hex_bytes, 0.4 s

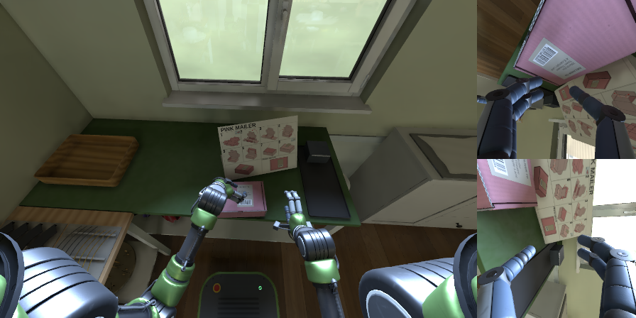R 196 654 297, -4 34 94, -1 -94 34, 65, tips 0 -42 145, 12 40 146, -12 40 147. L 0 702 371, 54 78 32, -56 5 83, 41, tips 0 29 146, 12 -30 147, -12 -28 147. Base. Head 0 52. Camera 855, 0 79 61, 100 0 0

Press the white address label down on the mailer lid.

804806806800800800792800800800800800800800800800817B045B0800800800AF1800800800800800800800800800800800800800800
